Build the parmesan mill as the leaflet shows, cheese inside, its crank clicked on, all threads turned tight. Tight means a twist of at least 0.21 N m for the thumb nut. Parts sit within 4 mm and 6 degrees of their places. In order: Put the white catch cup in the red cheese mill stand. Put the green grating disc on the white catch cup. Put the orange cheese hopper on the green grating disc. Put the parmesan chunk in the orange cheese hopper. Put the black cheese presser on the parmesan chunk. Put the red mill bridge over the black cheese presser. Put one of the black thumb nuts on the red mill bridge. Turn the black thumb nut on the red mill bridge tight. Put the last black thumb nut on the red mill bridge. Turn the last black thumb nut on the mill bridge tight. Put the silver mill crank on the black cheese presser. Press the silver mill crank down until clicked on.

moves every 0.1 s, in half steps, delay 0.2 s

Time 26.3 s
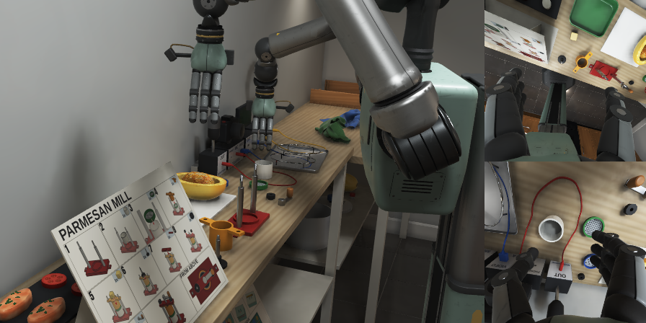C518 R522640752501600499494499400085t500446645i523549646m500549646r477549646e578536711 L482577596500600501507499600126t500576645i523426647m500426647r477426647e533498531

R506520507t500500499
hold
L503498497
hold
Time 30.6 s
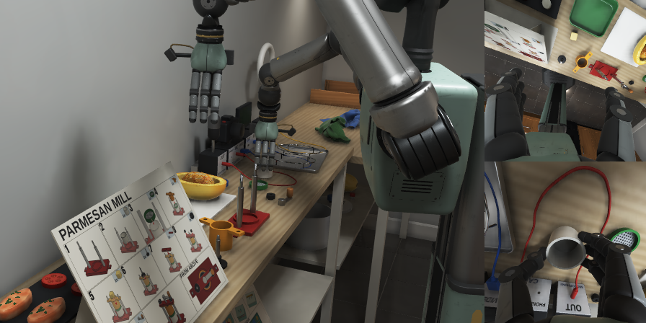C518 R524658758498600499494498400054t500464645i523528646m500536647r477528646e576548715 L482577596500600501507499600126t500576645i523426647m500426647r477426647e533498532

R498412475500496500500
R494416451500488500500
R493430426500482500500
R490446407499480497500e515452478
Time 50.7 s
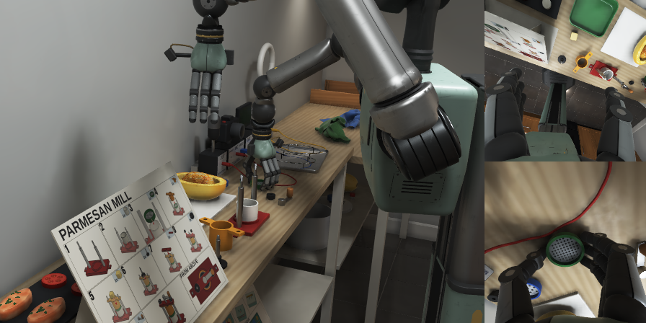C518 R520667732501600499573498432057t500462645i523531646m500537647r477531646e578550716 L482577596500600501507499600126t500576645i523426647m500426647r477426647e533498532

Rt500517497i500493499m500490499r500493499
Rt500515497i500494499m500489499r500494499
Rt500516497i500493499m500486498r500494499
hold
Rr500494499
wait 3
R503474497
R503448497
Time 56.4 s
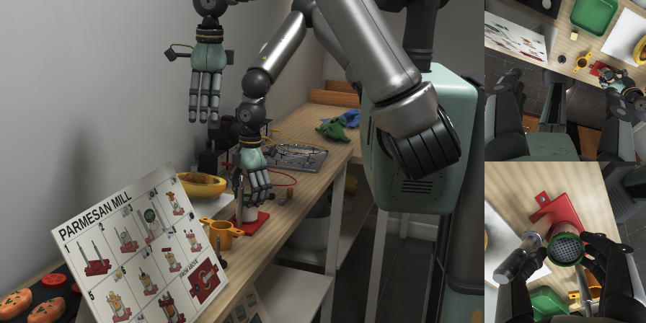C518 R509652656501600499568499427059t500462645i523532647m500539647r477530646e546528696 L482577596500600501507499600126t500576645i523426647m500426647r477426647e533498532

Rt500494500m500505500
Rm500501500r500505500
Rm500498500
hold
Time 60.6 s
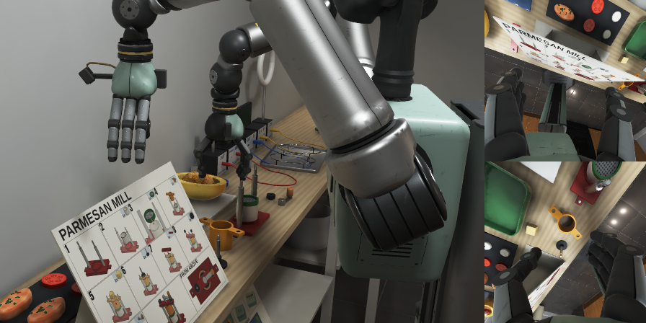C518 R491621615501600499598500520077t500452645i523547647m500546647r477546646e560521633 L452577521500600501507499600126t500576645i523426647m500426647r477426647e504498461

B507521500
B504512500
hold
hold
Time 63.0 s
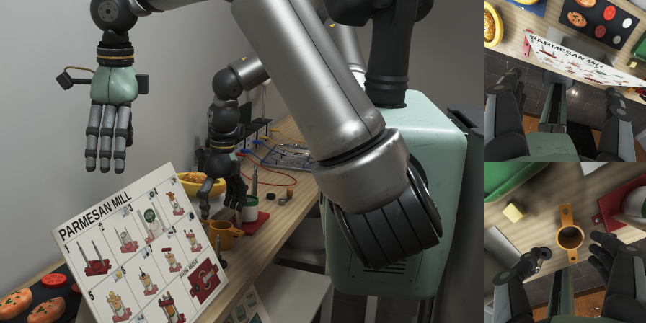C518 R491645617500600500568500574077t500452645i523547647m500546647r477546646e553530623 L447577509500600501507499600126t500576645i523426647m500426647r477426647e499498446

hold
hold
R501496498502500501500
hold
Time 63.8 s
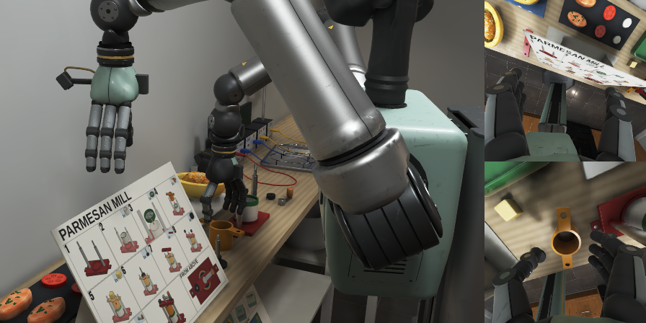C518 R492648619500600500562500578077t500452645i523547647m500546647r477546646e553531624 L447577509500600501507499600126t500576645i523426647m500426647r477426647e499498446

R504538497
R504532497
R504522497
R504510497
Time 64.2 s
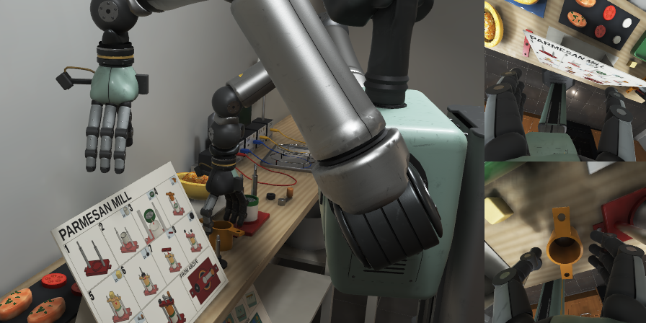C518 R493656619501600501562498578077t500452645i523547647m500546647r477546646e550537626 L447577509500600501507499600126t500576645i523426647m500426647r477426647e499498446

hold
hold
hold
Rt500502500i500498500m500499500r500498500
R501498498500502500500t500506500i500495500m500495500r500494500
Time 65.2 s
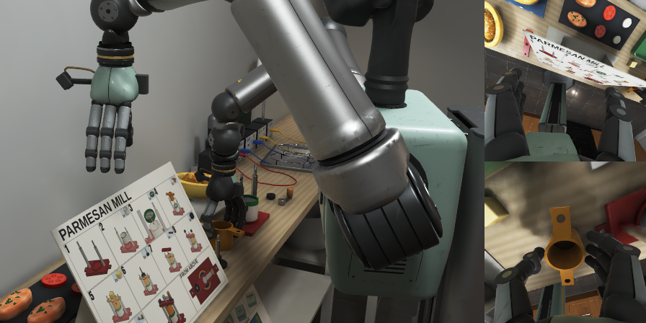C518 R493659619501600501563498578063t500459645i523539647m500540647r477538646e549539627 L447577509500600501507499600126t500576645i523426647m500426647r477426647e499498446

Rt500509498i500498499m500495498r500498499
R503494499t500516496i500496499m500491498r500496499
R503476499m500489498
R503454499t500517496i500492499m500483498r500492499
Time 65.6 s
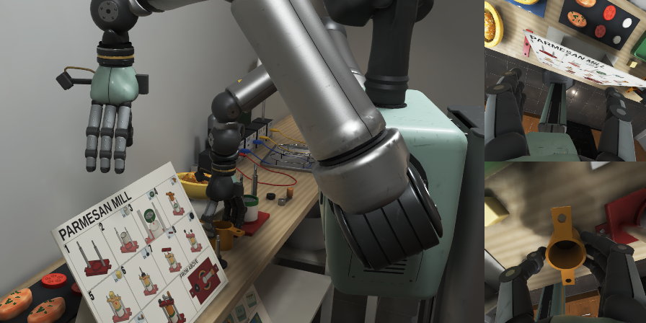C518 R493659619501600501563498578056t500463645i523532647m500537647r477532646e549539627 L447577509500600501507499600126t500576645i523426647m500426647r477426647e499498446

R504432497
R504416497
R505408503500504500500m500483497
R509404509500510500500
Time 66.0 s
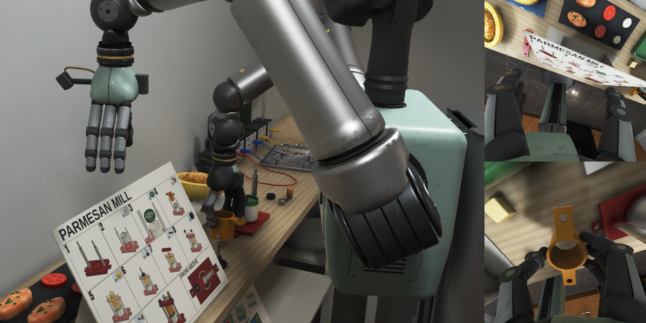C518 R493650619501600501563498578054t500466644i523530646m500538647r477529646e552532624 L447577509500600501507499600126t500576645i523426647m500426647r477426647e499498445

R514404513500516500500
R519404520500524500500
R529410533500538500500
R541426545498552499500
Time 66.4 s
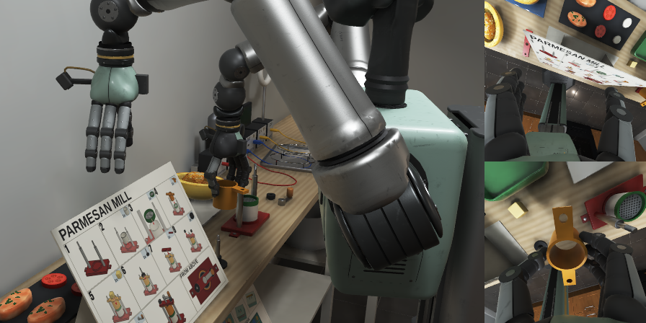C518 R495629621501600501568499573054t500466644i523530646m500538647r477529646e560520617 L447577509500600501507499600126t500576645i523426647m500426647r477426647e499498446

R547454555498562499500
R551478561500568500500
R553492562501570498500
R553498562501570498500
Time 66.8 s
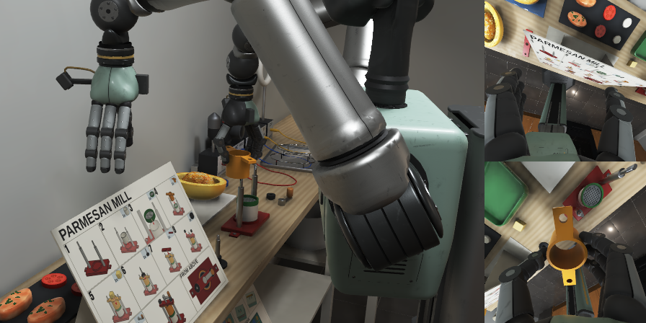C518 R503614630500600500591499542054t500466644i523530646m500538647r477529646e570515611 L447577509500600501507499600126t500576645i523426647m500426647r477426647e498498446

R554504560500570500500
R552514555500566500500
R539534540501548498500
R523554526501530498500
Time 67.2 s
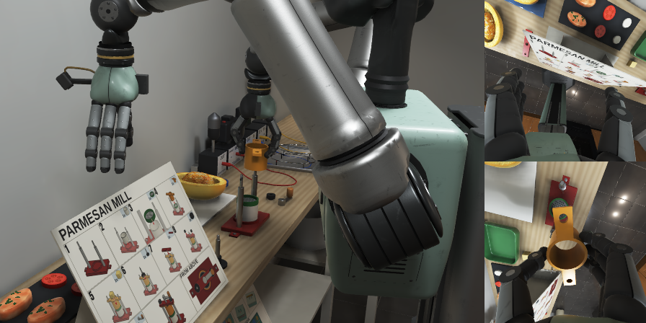C518 R514614645501600499599499489054t500466644i523530646m500538647r477529646e577517611 L447577509500600501507499600126t500576645i523426647m500426647r477426647e498498446

R512556512500516500500
R504546502
R502524496
R503504495
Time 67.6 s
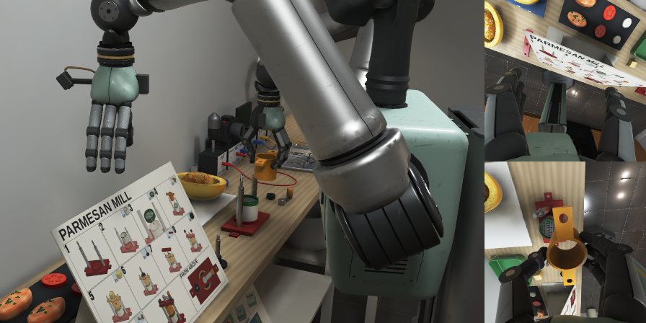C518 R520624652501600498593498463054t500466644i523530646m500538647r477529646e578523615 L447577509500600501507499600126t500576645i523426647m500426647r477426647e498498446

hold
hold
R490500502
R476504509501500498500
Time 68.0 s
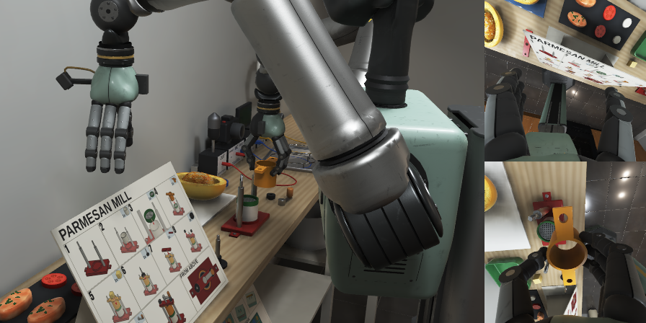C518 R520628651501600499593499463054t500466644i523530646m500538647r477529646e578524616 L447577509500600501507499600126t500576645i523426647m500426647r477426647e498498445

R466508511
R462508511501500498500
R464506510
R472504507501500498500
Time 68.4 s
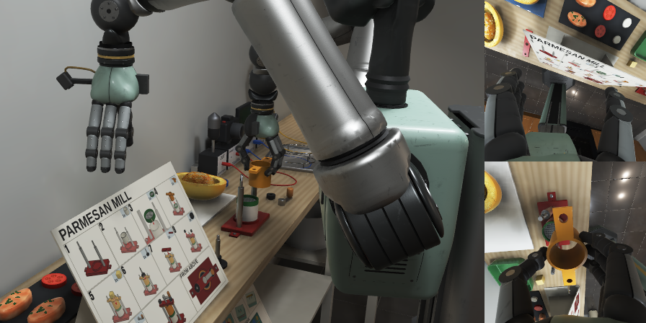C518 R515629653502600499593498463054t500466644i523530646m500538647r477529646e573526618 L447577509500600501507499600126t500576645i523426647m500426647r477426647e498498446

R488500503 L504498495
hold
hold
hold
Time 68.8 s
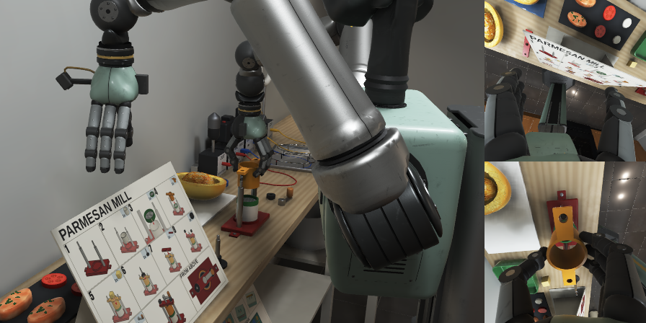C518 R509630655503600499593496463054t500466644i523530646m500538647r477529646e567529621 L447577509500600501507499600126t500576645i523426647m500426647r477426647e498498445

R502502496499500502500
R501506498
R503508499
R503508499
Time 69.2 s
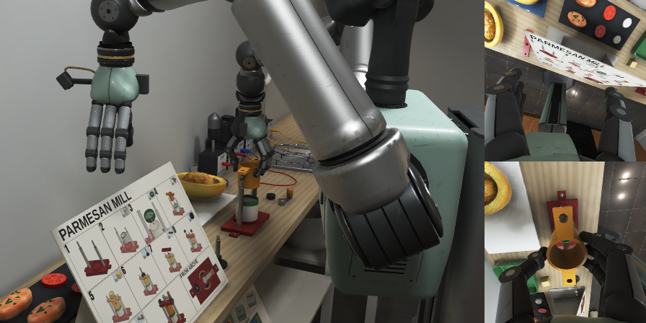C518 R509631655503600499593497463054t500466644i523530646m500538647r477529646e567529621 L447577509500600501507499600126t500576645i523426647m500426647r477426647e498498445

R502506496
R502506496
R502508496
R504508497
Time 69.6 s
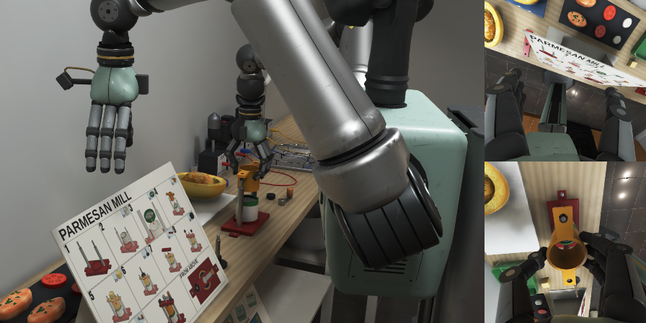C518 R509633655503600499593497463054t500466644i523530646m500538647r477529646e567530622 L447577509500600501507499600126t500576645i523426647m500426647r477426647e498498445

R503508499
R501508498
R502508496
R504506497
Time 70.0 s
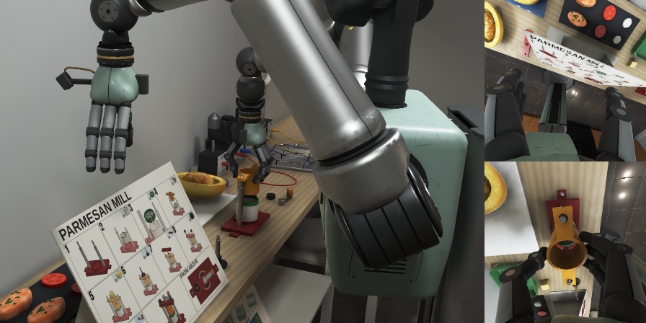C518 R509635655503600499593497464054t500466644i523530646m500538647r477529646e567532623 L447577509500600501507499600126t500576645i523426647m500426647r477426647e498498445

R504506497
R501508498
R503508499
R503508499
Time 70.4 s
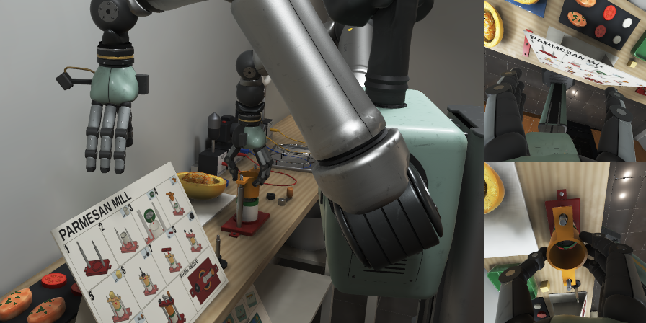C518 R509637655503600499593497463054t500466644i523530646m500537647r477529646e566533623 L447577509500600501507499600126t500576645i523426647m500426647r477426647e498498445

R503508499
R504506500
R503502499
R503498499
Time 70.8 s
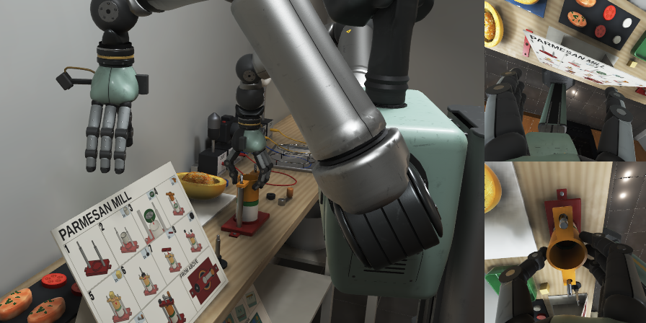C518 R509640656503600499593497464054t500466644i523530646m500538647r477529646e566534624 L447577509500600501507499600126t500576645i523426647m500426647r477426647e498498445

hold
hold
hold
hold
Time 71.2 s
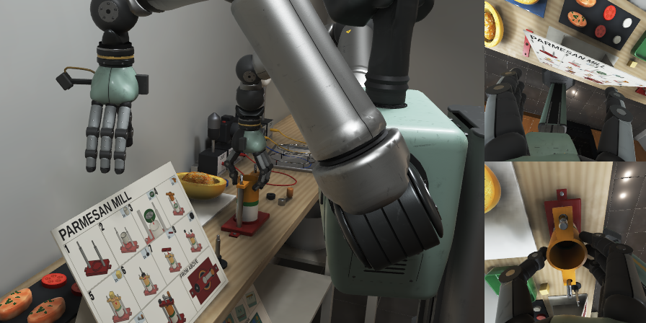C518 R509640656503600499593497464054t500466644i523530646m500538647r477529646e566534624 L447577509500600501507499600126t500576645i523426647m500426647r477426647e498498445

hold
Rt500511498i500495499m500489498r500496499
Rt500503500i500499500m500497500r500499500
Rt500499500i500501500m500501500r500501500
hold
Ri500501500m500501500r500501500
Rt500499500i500501500m500501500r500501500
Rt500497500i500504500m500504500r500504500
Rt500492500i500510500m500507500r500512500
Rt500490500i500512500m500508500r500514500
Rt500493500m500505499r500510500
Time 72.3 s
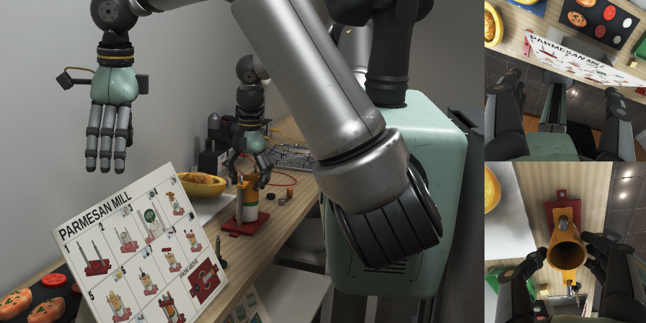C518 R509640656503600499593497463061t500462645i523533646m500541647r477533646e566534624 L447577509500600501507499600126t500576645i523426647m500426647r477426647e498498445

Rm500501499
Rr500501500
Rm500498500
Rm500498500
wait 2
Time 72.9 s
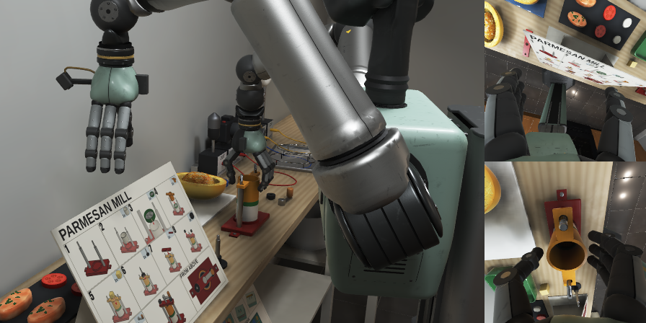C518 R509640656503600499593497464073t500455645i523544646m500545646r477544646e566534624 L447577509500600501507499600126t500576645i523426647m500426647r477426647e498498445

R502474496t500503500i500497500m500497500r500497500
R502450496t500505500i500495500m500494500r500495500
R495430491500506500500t500505500i500495500m500491500r500495500
R483422479502514501500t500505500i500495500m500495500r500495500
R463436456502532501500t500505500i500495500m500495500r500495500
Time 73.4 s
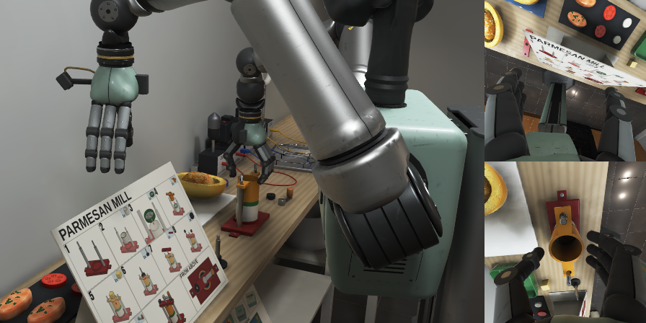C518 R509633656503600499593497463067t500457645i523541646m500541646r477541646e567531622 L447577509500600501507499600126t500576645i523426647m500426647r477426647e498498445

R445456437500550500500t500505500i500495500m500496500r500495500e473484496
R434476428500558500500t500502500i500499500m500499500r500499500e456480495
R428486422502562501500t500507499i500496500m500496500r500496500e451486497
R429490421502564501500t500502500i500499500m500499500r500498500e450500503
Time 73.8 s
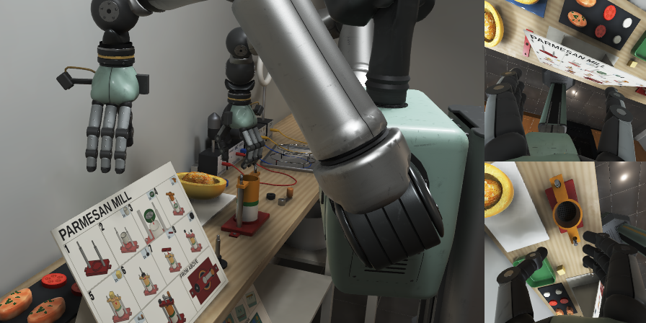C518 R499621645502600500578498438056t500462645i523536646m500535646r477536646e565526620 L448577509500600501507499600126t500576645i523426647m500426647r477426647e498498445

R429490421499566502500t500506500i500497500m500497500r500497500e444492498
R430490419499566502500t500499500i500500501m500500501r500499500e437490493
R431488421499564502500i500500501m500500501e435496494
R429490421501564503500t500498500i500501500m500501500
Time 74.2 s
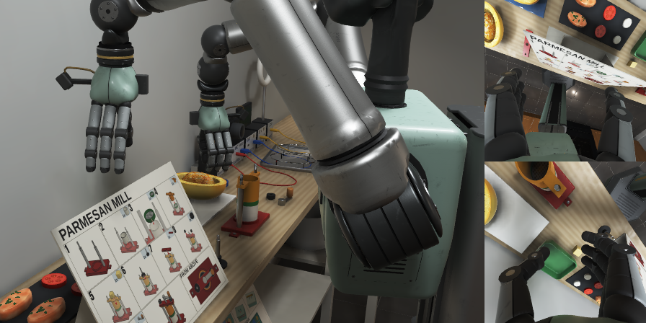C518 R482619629502600500540499408049t500466644i523534646m500533646r477534646e554524619 L447577509500600501507499600126t500576645i523426647m500426647r477426647e498498445

R432496424501562503500
R441518433499554502500
R455542450499542502500
R476560471499526502500
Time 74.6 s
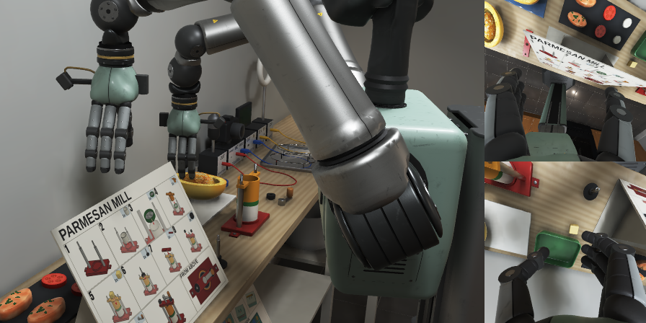C518 R467619612501600501495501400052t500465644i523534647m500534647r477534646e539522617 L447577509500600501507499600126t500576645i523426647m500426647r477426647e499498445

R493568490
R502572496
R504572497499500502500
R504570497
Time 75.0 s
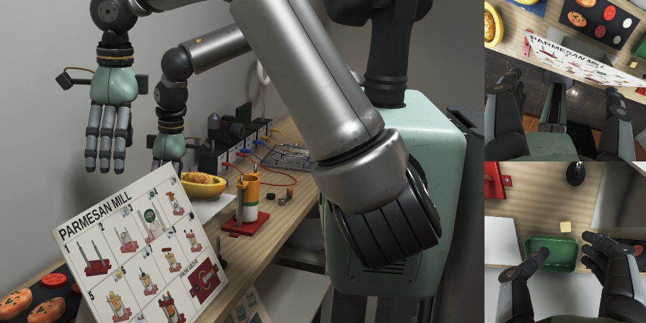C518 R461633607501600501479501402052t500465644i523534647m500534647r477534646e528527617 L447577509500600501507499600126t500576645i523426647m500426647r477426647e499498445

R501570498
R501560498
R503548499
R503524499
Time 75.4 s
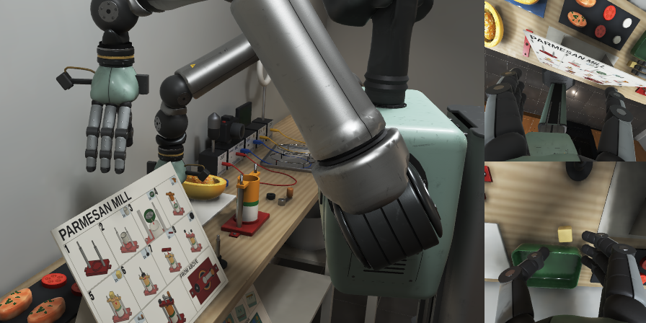C518 R461649607501600500479501402052t500465644i523534647m500534647r477534646e523534619 L447577509500600501507499600126t500576645i523426647m500426647r477426647e499498445

R504506497
hold
hold
R501510498497502501500
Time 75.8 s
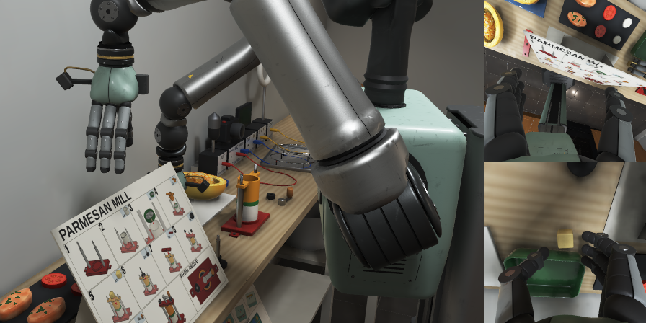C518 R462654607501600500479501402052t500465644i523534647m500534647r477534646e520537619 L447577509500600501507499600126t500576645i523426647m500426647r477426647e499498445

R503524499495502502500
R504530500495500502500
R503530499
R501526498499500502500
